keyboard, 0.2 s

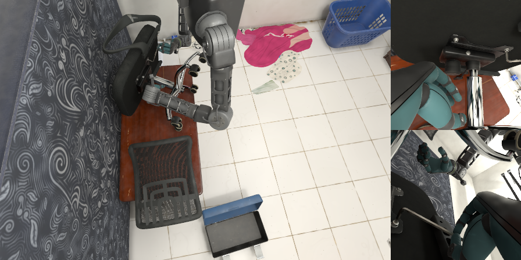R -216 1076 899, -92 -36 -14, 28 -36 -89, 0, tips 18 38 106, 19 51 108, 7 45 63, -10 43 56. L -190 1143 676, 53 62 58, 82 -55 -17, 22, tips 15 -28 124, 21 -66 126, 4 -66 125, -12 -66 122. Base. Camera 1839, 1 94 34, 100 -1 0

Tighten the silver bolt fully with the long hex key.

R> d3 f7 w11 k8 q1 j3 L> x1
